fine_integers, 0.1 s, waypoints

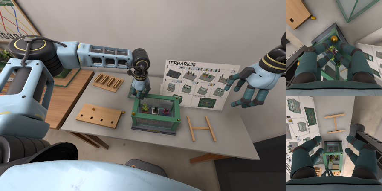R 441 -261 321, 0 0 -100, -99 -11 0, 60, tips 19 -38 131, 19 38 131, -19 38 131, -19 -38 131. L 460 119 177, 0 0 -100, 87 -49 0, 4, tips 18 9 131, 19 -11 131, -19 -9 130, -19 10 130. Base. Head 15 53. Camera 126 18 635, 58 15 -80, 26 -97 0
44098,-26081,32087,23385,-20945,-25,5954,1861,-3814,13099,1857,3760,13127,-1857,3781,13101,-1857,-3755,13082,45959,11862,17665,-27070,-15904,-31,407,1816,921,13074,1857,-1106,13093,-1857,-946,13045,-1857,955,13043,0,0,0,2591,9251

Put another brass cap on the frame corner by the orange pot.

44083,-26117,32083,23513,-20843,60,5977,1861,-3833,13099,1857,3794,13129,-1857,3814,13103,-1857,-3788,13084,46007,11934,17702,-27100,-15955,55,256,1826,901,13071,1857,-1039,13085,-1857,-924,13058,-1857,933,13055,-22,-3,0,2500,9239
